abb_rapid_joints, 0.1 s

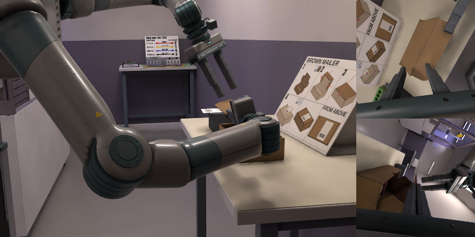R joints 33 25 -41 82 -53 61 -11, 594 19 138, -6 100 0, -26 -2 96, 2. L joints 102 41 -113 125 -120 66 39, 605 161 186, 45 -8 -89, -73 -60 -32, 52. Torso joints 828. Base. Camera 375 -1050 350, 6 98 -20, 100 -7 -2
T_ROB_R: MoveAbsJ [33.1,25.0,-41.2,81.9,-53.1,61.2,-11.0], vmax, fine, tool0;
T_ROB_R: g_MoveTo 1.9;
T_ROB_L: MoveAbsJ [102.1,40.7,-113.3,125.0,-120.2,66.1,39.1], vmax, fine, tool0;
T_ROB_L: g_MoveTo 51.9;
Set_torso [828.5];
Set_base [0.0,0.0,0.0];

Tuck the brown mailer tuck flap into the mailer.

T_ROB_R: MoveAbsJ [31.9,23.4,-38.7,80.4,-55.4,62.8,-24.8], vmax, fine, tool0;
T_ROB_R: g_MoveTo 0.0;
T_ROB_L: MoveAbsJ [103.9,33.9,-114.3,119.7,-112.0,65.0,26.1], vmax, fine, tool0;
Set_base [-0.1,0.1,0.0];
